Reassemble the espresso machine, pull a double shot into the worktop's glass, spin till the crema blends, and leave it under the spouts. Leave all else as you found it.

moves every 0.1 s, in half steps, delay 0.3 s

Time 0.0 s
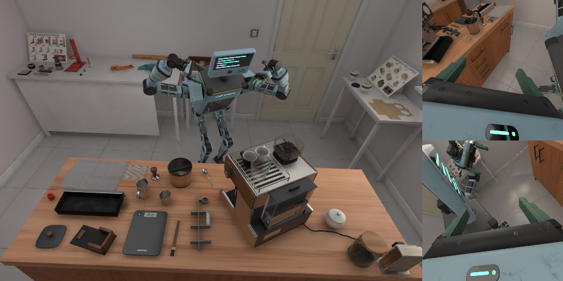C543 R494683612588547507486539409110e397715627 L579699612429546447458533585110e654739663

hold
R500496500 L500496500
R499484503e498484505 L499484503e499484503
R499470503e497468511 L499468503e499468507
R499458503e498454514 L499456503e499456507
R499452503e499448516 L500452500499500498500e496452505
R499452503497500499500e498448514 L500452500e496452505
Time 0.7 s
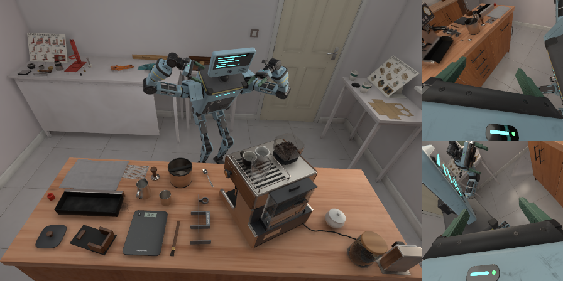C543 R494680613588547507486539409110e397714628 L579696612429546447458533585110e654737663

R500454500e497450513 L498452501e497454508
R500454500e498450510 L498454501e497454508
R500454500e499448512 L501452502e497454508
R498456501e499450512 L501456502498500501500e498456510
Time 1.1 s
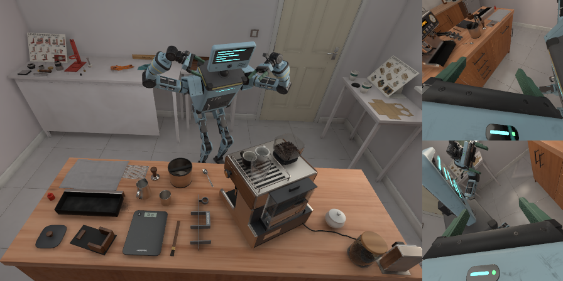C543 R493670613588547506486538409110e397703631 L579686612429546447459534585110e653726664

R498462501e498456510 L500462500e498462510
R500462500e498456510 L500462500e497460508
R500464500e497456511 L500464500e496462509
R502464499e497454511 L500466500e497462511
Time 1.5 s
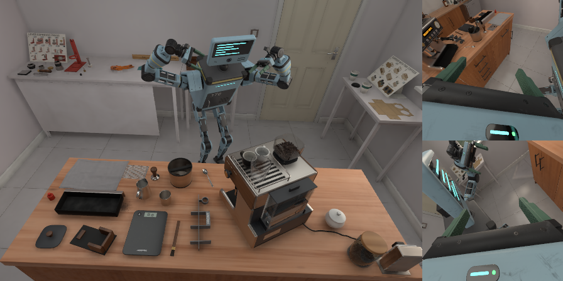C543 R493660613588547506486538409110e396692633 L579676613429546446459534584110e652716666

R503468496e496454509 L501468497e497462513
R502480495503500501500e493462508 L502482495503500501500e499474516
R502496495 L504498494
hold
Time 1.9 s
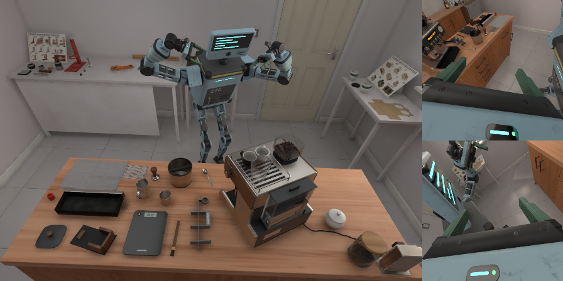C543 R493652613588547506486538409110e396682636 L578668613429546447459534584110e652708668

R501502497
hold
hold
hold
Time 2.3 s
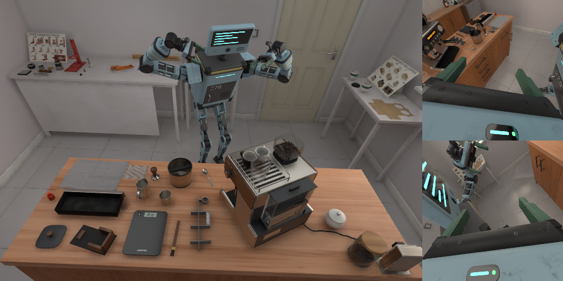C543 R494651612588547507486539409110e395677636 L579667611429546447458533585110e652705670

R500498500 B503499497
B508496491
B513494483
B519491477
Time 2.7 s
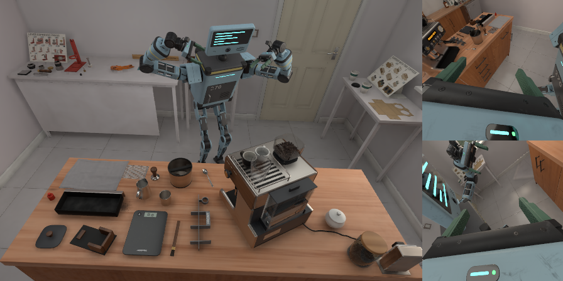C543 R494651612588547507486539409110e395677637 L579667612429546447458533585110e652705670

B524488471
B529486465
B534484458
B538481452
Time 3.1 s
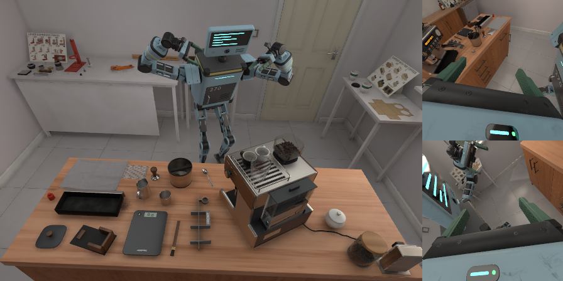C543 R489651607588547501481539410110e392677637 L574667601426546451463533587110e650705658

B542478447
B546476443
B550474439
B553472434
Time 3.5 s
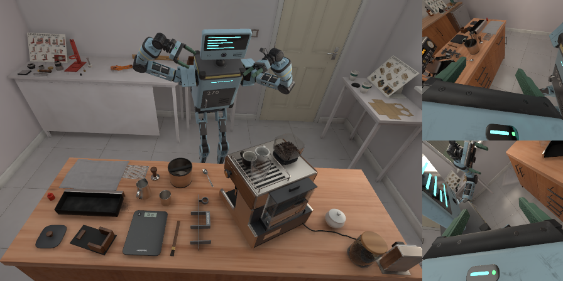C543 R476650595588547490469539413110e384677637 L559667578420546461475533591110e643705626

B556471430
B558469427
B560468425
B562466422
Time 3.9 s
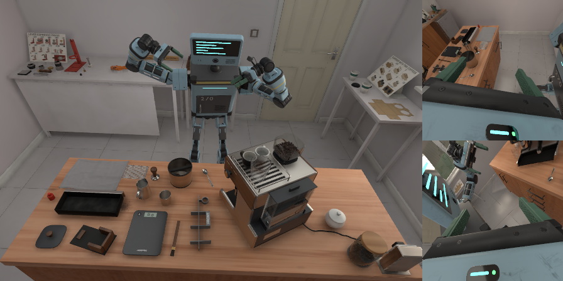C543 R454651580584547473453539421110e373677639 L533667547414546478493533594110e625705581

B563465420
B564465420
B564465419
B564466419
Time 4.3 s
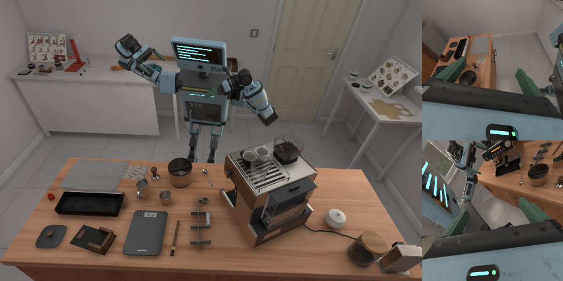C543 R424650568576547454436539434110e359677644 L494667518411546498515533593110e592705530

B563466420
B562466422
B561467424
B559468425
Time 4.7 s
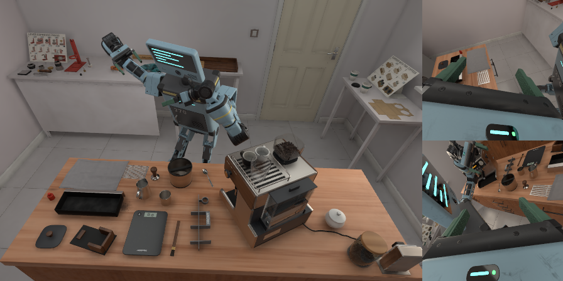C543 R391651563562547437422539452110e347677653 L446667498413546520538533587110e544705485

B558470427
B555471431
B552473436
B548475440
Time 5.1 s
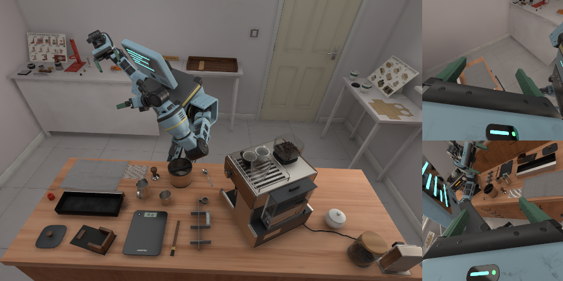C543 R359651567546547425413539471110e337677665 L397667491420546540557533576110e490705456

B544477444
B540480450
B536482455
B532484461
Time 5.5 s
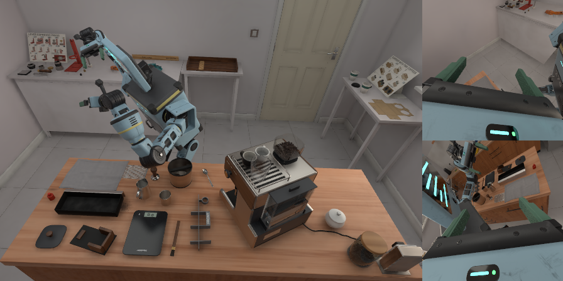C543 R334651575531547417409539488110e331677676 L357667493430546554570533563110e439705440

B527487467
B522490473
B516493480
B511495487
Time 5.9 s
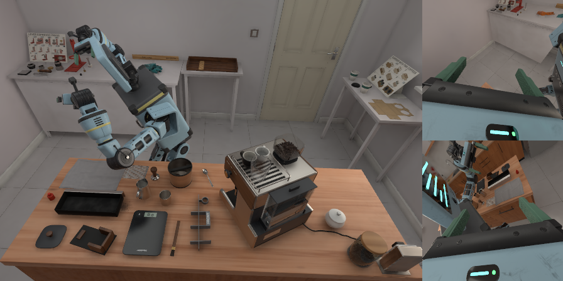C543 R318651584519547414408539501110e328677684 L330667499437546563578533554110e402705436

B506497493
hold
hold
hold
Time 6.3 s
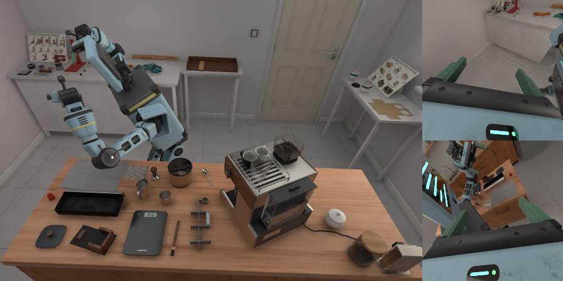C543 R312651588515547413408539506110e328677688 L319667503441546566581533549110e385705436

hold
hold
hold
hold
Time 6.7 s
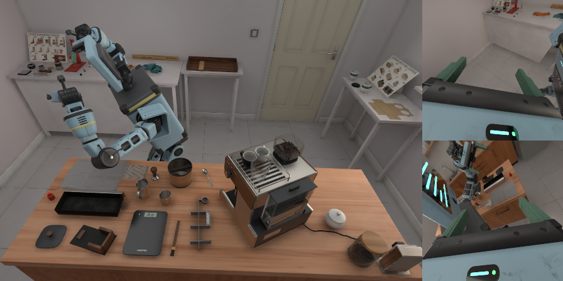C543 R313650588515547413408539506110e328677688 L320667503441546566581533549110e384705436

hold
L505508493499498498500
L514518484500494496490
L527532470501486493500
L539544458502480490488
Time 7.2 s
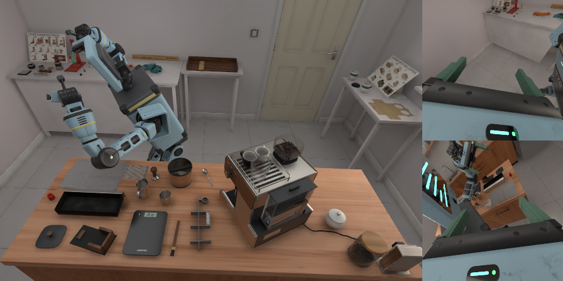C543 R312651588515547413408539506110e328677688 L319667503441546566581533549110e384705436

L551554445500478487500
L554562439499476485490
L556566438499474485500
L556566438499472485491
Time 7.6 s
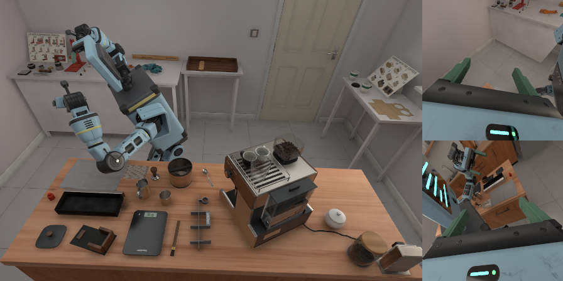C543 R312651588515547413408539506110e327677688 L325673497437549561577529557091e393709432

L558566437501472484500
L558566437501474484494
L558566437501474484500
L557564440502474486497
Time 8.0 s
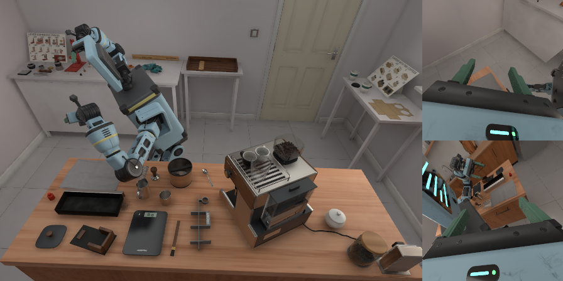C543 R312651588515547413408539506110e327677688 L337687483432556547567521571072e415715427

L550554448503478487500
L542544459502482490500
L538542460502484490500e614402565
L545550452503480489500e595416573
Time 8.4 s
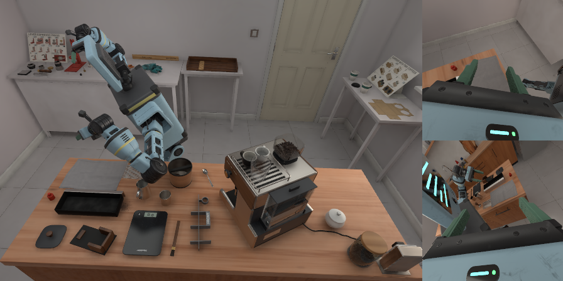C543 R312651588515547413408539506110e327677688 L349702469430563534553513584063e446714429

L555558441505474488500
L561562435507472487500
L561566435509472487500
L559564436507472487500
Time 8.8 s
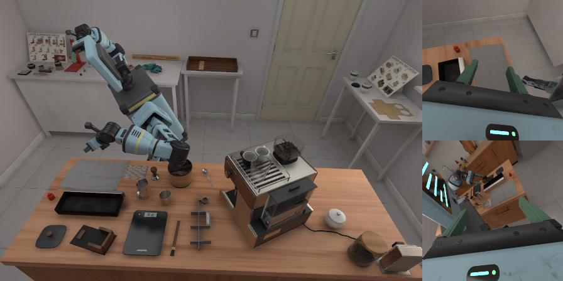C543 R312651588515547413408539506110e327677688 L358712460431568526542507591063e471695443

L559564439506474486500
L555558445506476486500
L549552450505478488500
L535538464503484492500
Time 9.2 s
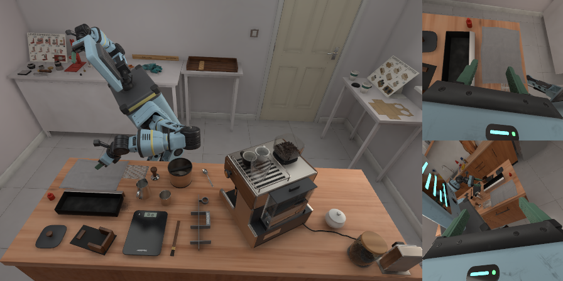C543 R312651588515547413408539506110e327677688 L372726445434573516522499598063e483686457

L522524477502490495500
L511512490
hold
hold
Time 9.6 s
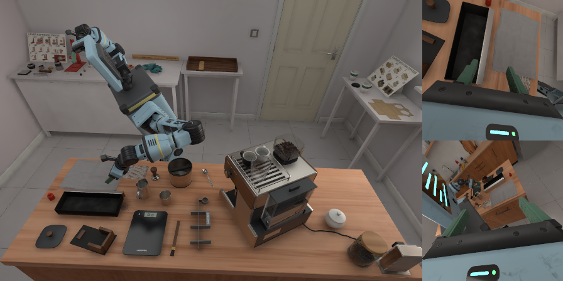C543 R312651588515547413408539506110e327677688 L382737435438578509506494600063e486683462

L488506499
L476516497
L454532494
L436546492500498500500
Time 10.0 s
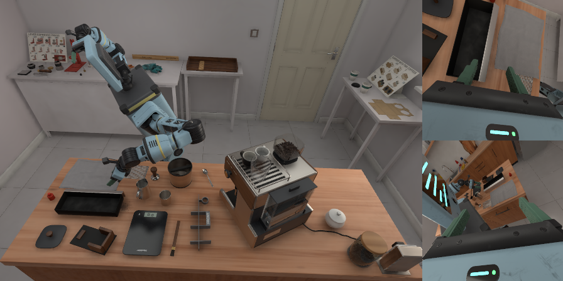C543 R312651588515547413408539506110e328677688 L383739434439578508504493600063e486682462

L421556491
L417558491499498498500e435556425
L424560492e440572434
L436560494500498500500
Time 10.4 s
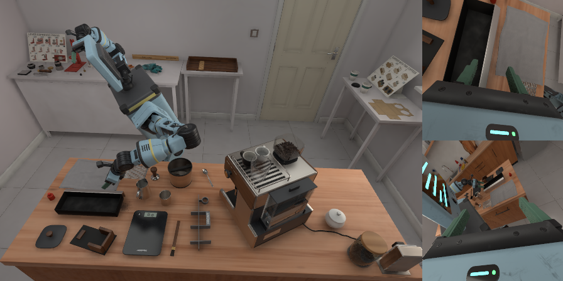C543 R312651588514547413408539506110e328677688 L374746433439579508504493600063e479684453

L458556497
L479550499
L491540500
L496530500
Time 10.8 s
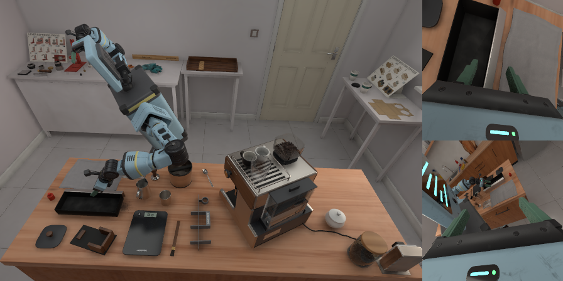C543 R312651588515547413408539506110e328677688 L358759431439579507503493600063e466698439

L497518499
hold
hold
L500498500500500500460
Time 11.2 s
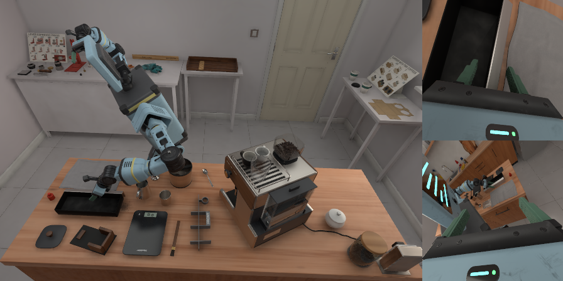C543 R312650588514547413408539506110e328677688 L355768431439579507502493600063e463704436

L500498500500500500460
L500500500498500501460
L500500500500500500460
L502502499500500500471
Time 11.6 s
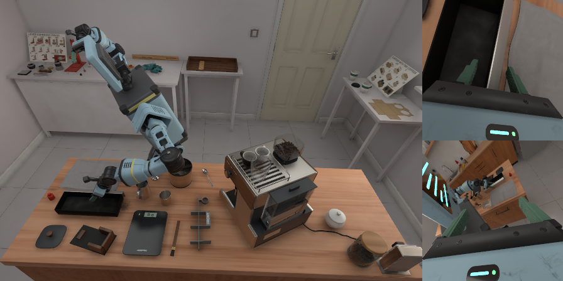C543 R312651588515547413408539506110e328677688 L354769431439579507502493600058e462705436

hold
hold
hold
L502488499
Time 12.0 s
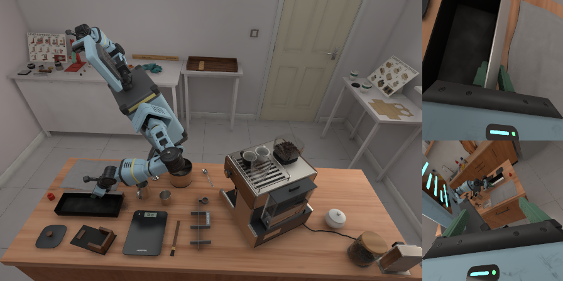C543 R312651588515547413408539506110e328677688 L354769431439579507502493600025e463705436

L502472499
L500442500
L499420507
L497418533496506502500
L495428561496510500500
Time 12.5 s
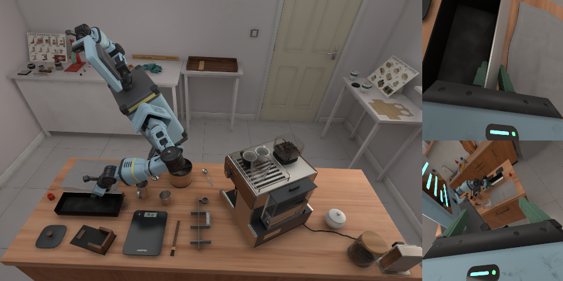C543 R312651588515547413408539506110e327677688 L355766431439579507502493600025e463704436

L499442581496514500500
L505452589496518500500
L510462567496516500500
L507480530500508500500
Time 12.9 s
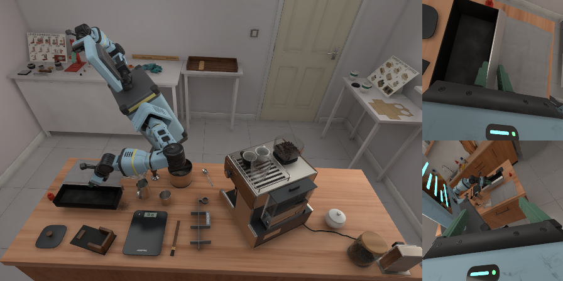C543 R312650588515547413408539506110e328677688 L354750438439579507506495600011e465700438

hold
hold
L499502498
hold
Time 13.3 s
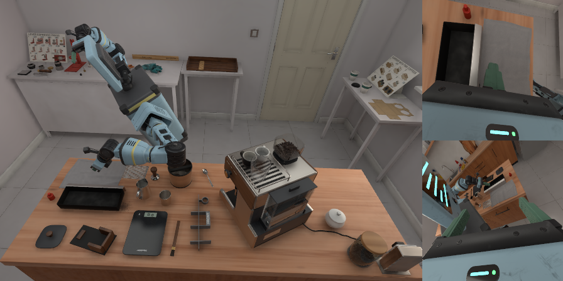C543 R312651588515547413408539506110e328677688 L356741451440579511516498599000e466698439

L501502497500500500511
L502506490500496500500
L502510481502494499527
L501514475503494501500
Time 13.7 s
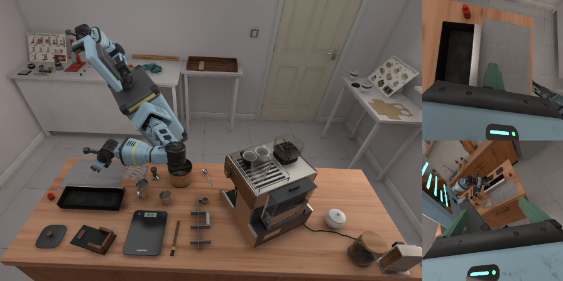C543 R312651588515547413408539506110e327677688 L356742451440579512516497599000e466698439

L502516472503492501518
L501518470503492501500
L501522470504492498520
L500532469504490498500
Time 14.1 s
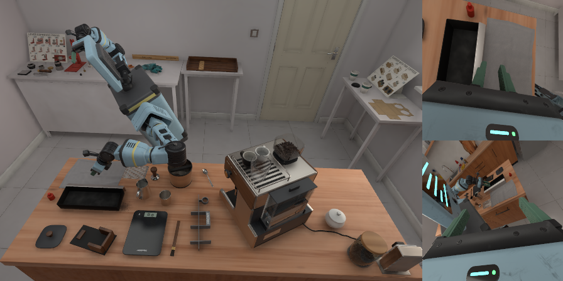C543 R312651588515547413408539506110e328677688 L356744448439579511512496599027e467697439

L496548475503492501500
L492566488
L490572498500498500500
L491564500
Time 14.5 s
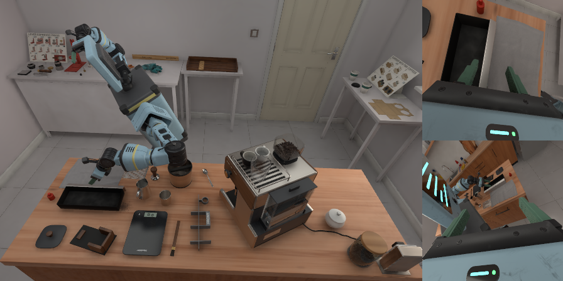C543 R312651588515547413408539506110e328677688 L356749441439579509506493600062e466697439

L493548499
L494536501
L496526502
L498512501
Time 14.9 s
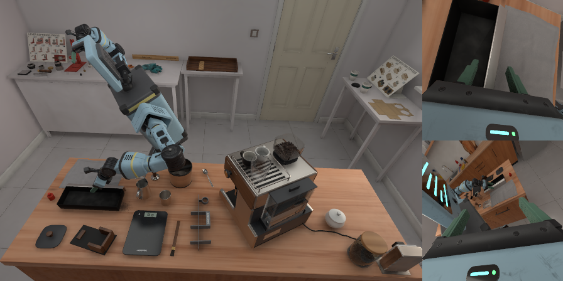C543 R312651588515547413408539506110e328677688 L354763440439579508504493600062e463702437

hold
hold
L500500500500500500460
L500500500500500500460
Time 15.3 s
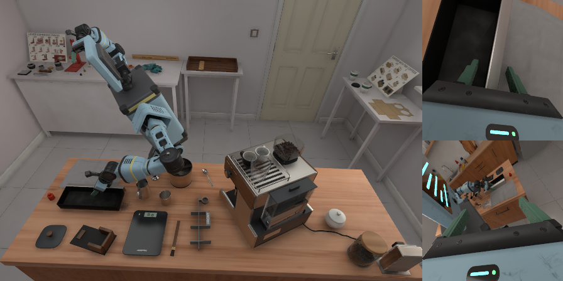C543 R312651588515547413408539506110e328677688 L353769440439579508504493600062e462706436

L500500500500500500460
L500500500500500500460
L500500500500500500467
hold
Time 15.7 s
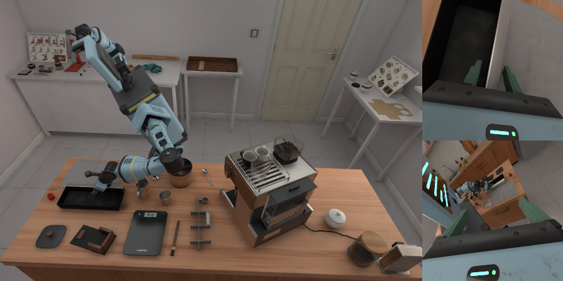C543 R312651588515547413408539506110e328677688 L353769440439579508503493600040e462706436

hold
hold
hold
hold
L499492498
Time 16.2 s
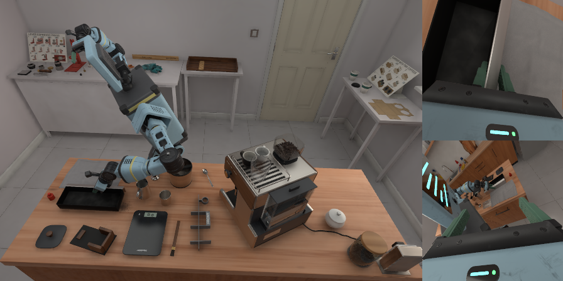C543 R312651588515547413408539506110e328677688 L353769440439578508504492600025e462706436

L501480497497500499500
L499460498
L500444500
L500434500
L500438500
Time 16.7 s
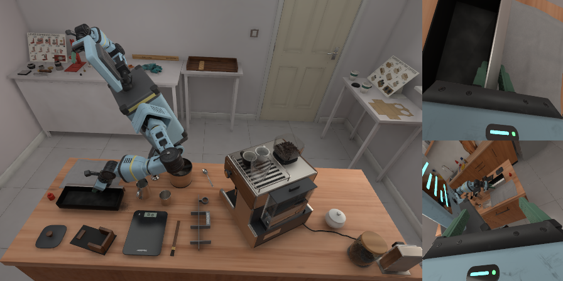C543 R312651588515547413408539506110e328677688 L353767440439579508503493600025e462705436

L500454500
L500472500
L500486500
hold
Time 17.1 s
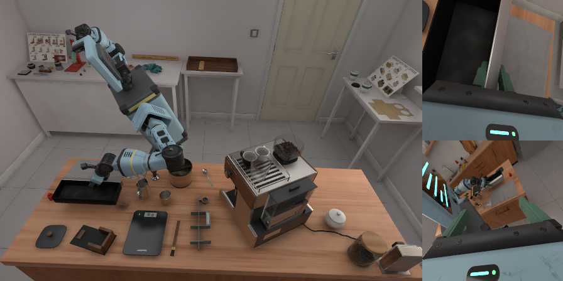C543 R312650588515547413408539506110e328677688 L353754439439579508503493600025e463702437

L500498500498500501500
hold
L501496502
L499488507498502501500
L497476515496506502500
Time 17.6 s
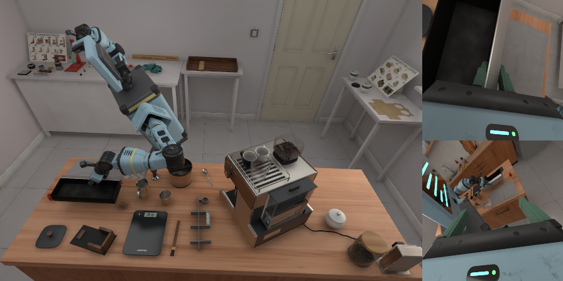C543 R312651588515547413408539506110e328677688 L353752439439579508504493600025e464701437

L494454532496512500500
L495434547494518501500
L502422557492522502500
L511416562494522501500
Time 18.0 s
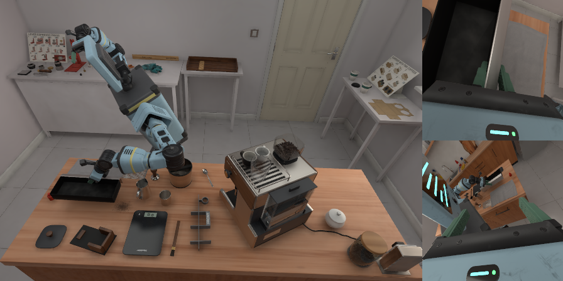C543 R312651588515547413408539506110e328677688 L353749441439579508506494600025e464701437

L521414563494522501500
L530416563493524504500
L538422566493526504500
L545428567493526504500
